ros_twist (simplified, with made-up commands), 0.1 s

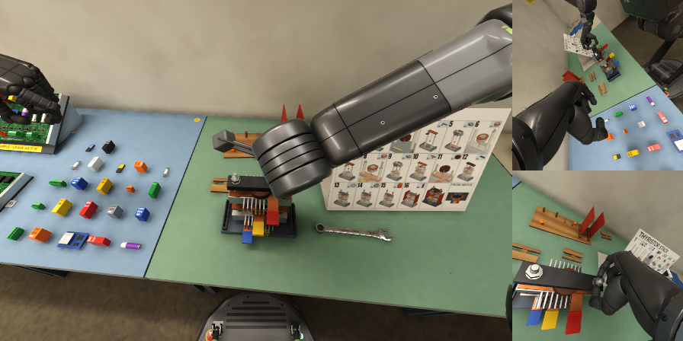R 353 -66 197, 0 0 -100, 91 -41 0, 10, tips 16 29 106, 19 64 107, 7 45 63, -10 43 56, -22 42 51. L 405 403 317, 0 -1 -100, 0 100 -1, 17, tips 17 -25 106, 17 -69 108, 6 -44 74, -10 -40 66, -21 -39 60. Base. Head 0 48. Camera 103 3 563, 62 0 -79, 0 -100 0

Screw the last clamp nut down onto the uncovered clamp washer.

right_twist: {linear: {x: 0.006, y: 0.002, z: 0.000}, angular: {x: -0.03, y: 0.00, z: 2.04}}
right_gripper: {position: 0.010}
right_thumb: {thumb_x: 0.003, thumb_y: 0.017, thumb_z: 0.000}
right_index: {index_x: -0.007, index_y: -0.018, index_z: 0.007}
right_middle: {middle_x: 0.000, middle_y: 0.002, middle_z: 0.054}
right_ring: {ring_x: 0.000, ring_y: -0.010, ring_z: 0.049}
right_little: {little_x: 0.001, little_y: -0.007, little_z: 0.039}
left_twist: {linear: {x: 0.000, y: -0.003, z: 0.001}, angular: {x: 0.00, y: 0.00, z: 0.00}}
left_gripper: {position: 0.017}
left_thumb: {thumb_x: 0.000, thumb_y: 0.000, thumb_z: 0.000}
left_index: {index_x: 0.000, index_y: 0.000, index_z: 0.000}
left_middle: {middle_x: 0.000, middle_y: 0.000, middle_z: 0.000}
left_ring: {ring_x: 0.000, ring_y: 0.000, ring_z: 0.000}
left_little: {little_x: 0.000, little_y: 0.000, little_z: 0.000}
cmd_vel: {linear: {x: 0.000, y: 0.000}, angular: {z: 0.00}}
head: {pan: 0.00, tilt: 0.00}
